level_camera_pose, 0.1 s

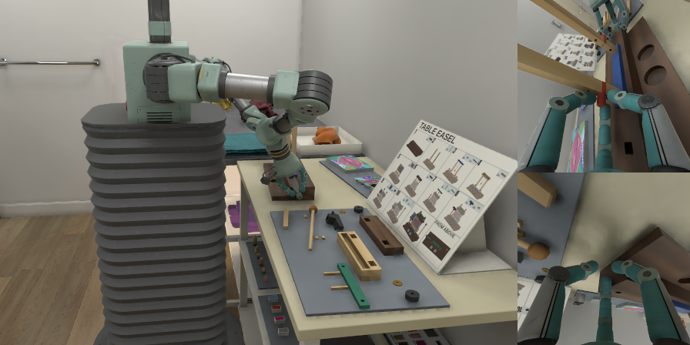R 136 529 1322, 39 90 20, -15 -15 98, 23, tips 0 -18 147, 16 13 148, -15 13 147. L 113 474 1609, 48 27 -84, -83 45 -33, 18, tips 0 15 144, 11 -15 145, -16 -7 146. Base. Camera 571, 1 33 94, 100 -2 0
R534632581539590520485485598023t500500500i500500500m500500500 L528618652548527416417545467018t500500500i500500500m500500500 B500500500

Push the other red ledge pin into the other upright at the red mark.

R534632581539590520485484598023i500501500m500499500 L528618652548527416417545467025t500503502i510504502m498497500
